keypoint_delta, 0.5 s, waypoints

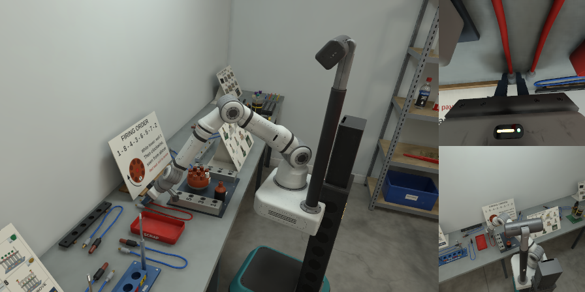R -288 901 1173, -59 78 18, -31 -1 -95, 17. Base. Camera 1716, 3 45 89, 100 -6 0

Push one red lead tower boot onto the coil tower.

R504434496485490492499494524
